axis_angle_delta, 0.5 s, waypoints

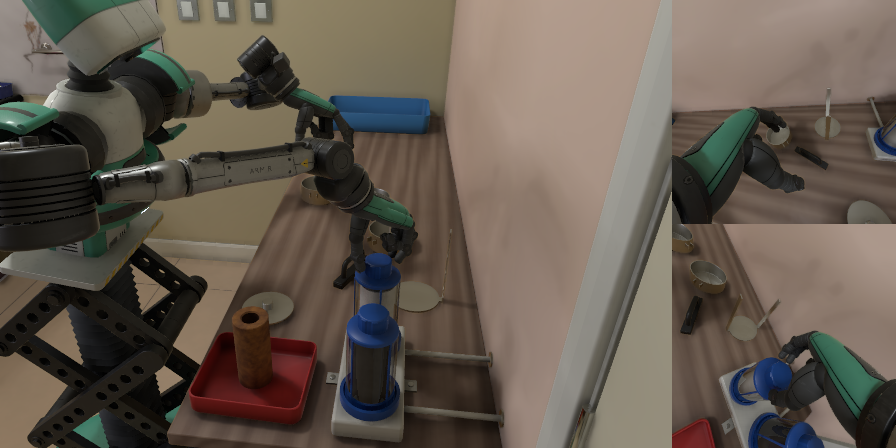R 556 -135 206, 1 -1 -100, 80 60 0, 52, tips 15 13 125, 24 80 125, 6 80 125, -10 40 66, -22 39 60. L 432 134 273, 15 -31 -94, -89 -45 0, 84, tips 15 3 124, 23 -96 126, 7 -96 126, -10 -40 66, -21 -39 59. Base. Camera 571 -840 656, -10 87 -48, 99 12 0

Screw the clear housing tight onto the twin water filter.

right position: 0.0 -0.3 -0.5; rotation: 0.00 0.02 1.00 55.4; gripper: 5.2; thumb: 0.0 0.0 0.0; index: 0.0 0.0 0.0; middle: 0.0 0.0 0.0; ring: 0.0 0.0 0.0; little: 0.1 0.0 -0.1
left position: 0.0 0.0 0.0; gripper: 8.5; index: 0.0 0.0 0.0; middle: 0.0 -0.1 0.0; ring: 0.0 0.0 0.0; little: 0.0 0.0 0.0
base: 0.0 0.0 0.0
